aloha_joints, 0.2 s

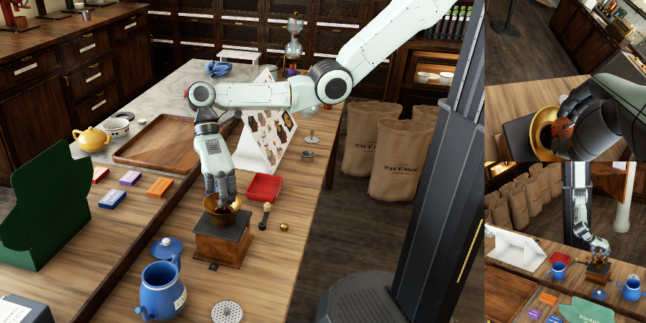R joints 6 39 53 37 -98 -97, 677 57 186, 0 0 -100, -8 100 0, 31, tips 19 31 148, 31 80 150, 9 81 150, -13 52 67. Torso joints 837. Base. Camera 821 919 817, -19 -83 -52, -97 22 0
[0.102, 0.687, 0.919, 0.642, -1.704, -1.698, 0.27, 0.019, 0.031, 0.148, 0.031, 0.080, 0.150, 0.009, 0.081, 0.150, -0.013, 0.052, 0.067, 0.837, 0.000, 0.000, 0.000]

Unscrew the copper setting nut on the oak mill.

[0.101, 0.692, 0.909, 0.639, -1.700, -1.687, 0.15, 0.019, 0.030, 0.148, 0.031, 0.081, 0.150, 0.009, 0.082, 0.150, -0.013, 0.052, 0.067, 0.837, 0.000, 0.000, 0.000]
